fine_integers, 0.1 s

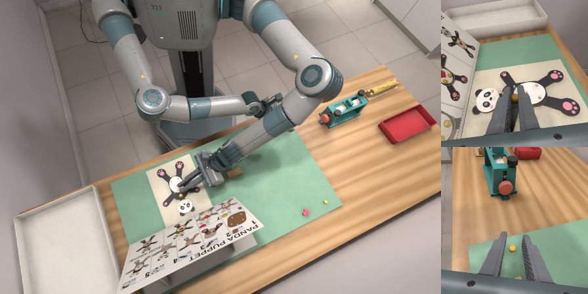R 374 467 52, -5 74 -67, 100 6 0, 30. L 659 39 57, 36 -71 -61, -89 -45 0, 12. Base. Camera 893 181 1005, -39 0 -92, -4 100 1
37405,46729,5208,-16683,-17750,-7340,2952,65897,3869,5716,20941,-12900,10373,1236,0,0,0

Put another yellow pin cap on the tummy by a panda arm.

37264,46724,3788,-16684,-17753,-7336,2952,65904,3933,4800,20942,-12897,10371,0,15,-8,-3
